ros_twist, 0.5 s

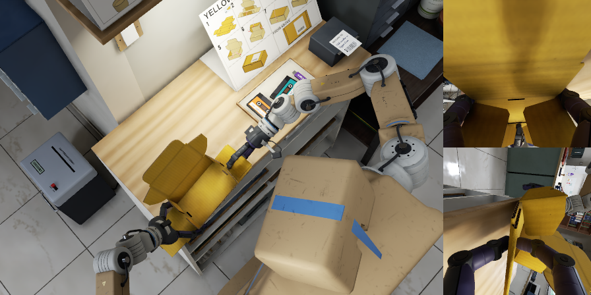R 394 -84 79, 8 90 -43, -8 43 90, 1, tips 0 -13 141, 0 5 139. L 389 94 20, 3 -79 -61, 100 4 0, 99, tips 0 58 146, 0 -57 148. Base. Camera -8 224 1347, 33 -24 -91, -69 -72 -6

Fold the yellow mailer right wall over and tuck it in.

right_twist: {linear: {x: -0.001, y: 0.000, z: 0.000}, angular: {x: 0.00, y: 0.00, z: 0.00}}
right_gripper: {position: 0.005}
right_thumb: {thumb_x: 0.000, thumb_y: -0.019, thumb_z: 0.013}
right_index: {index_x: 0.000, index_y: 0.033, index_z: 0.022}
left_twist: {linear: {x: 0.000, y: 0.000, z: 0.000}, angular: {x: 0.00, y: 0.00, z: 0.00}}
left_gripper: {position: 0.100}
left_thumb: {thumb_x: 0.000, thumb_y: 0.003, thumb_z: 0.000}
left_index: {index_x: 0.000, index_y: -0.011, index_z: -0.003}
cmd_vel: {linear: {x: 0.000, y: 0.000}, angular: {z: 0.000}}
